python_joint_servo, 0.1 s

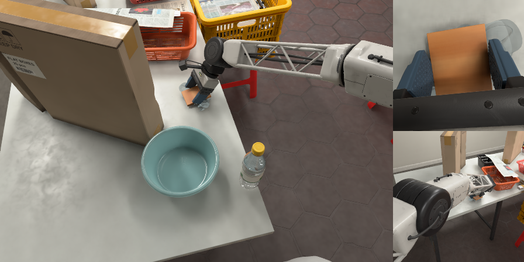R joints 15 44 37 35 40 54 94, 1209 -214 776, 37 44 -82, 77 -64 0, 69. Camera 831 368 1597, 30 -45 -84, -87 -49 -4
arm.servo_j([0.259, 0.776, 0.647, 0.612, 0.695, 0.945, 1.639])
arm.gripper.move(0.069)

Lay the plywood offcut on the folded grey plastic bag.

arm.servo_j([0.259, 0.782, 0.650, 0.610, 0.701, 0.940, 1.633])
arm.gripper.move(0.059)
